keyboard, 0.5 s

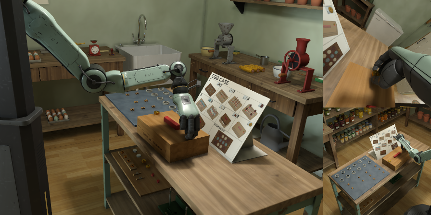R 133 566 1150, 1 100 1, 29 0 -96, 17, tips 19 38 148, 31 74 149, 6 73 149, -13 51 67. Base. Camera 674, 1 37 93, 100 -4 0

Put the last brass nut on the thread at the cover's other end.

> w1 e28 x15
